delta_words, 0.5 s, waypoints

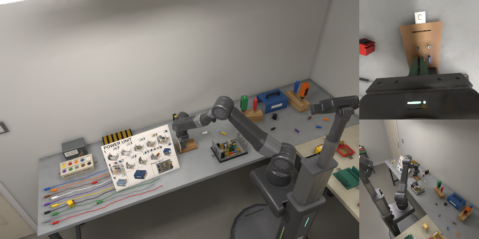R -84 1438 1333, -4 100 -1, 33 0 -94, 4. Base. Camera 1470, -5 67 74, 100 8 0

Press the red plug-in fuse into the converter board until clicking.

R right 13 up 56 near 5 tipaway 0 close 4 B500500500
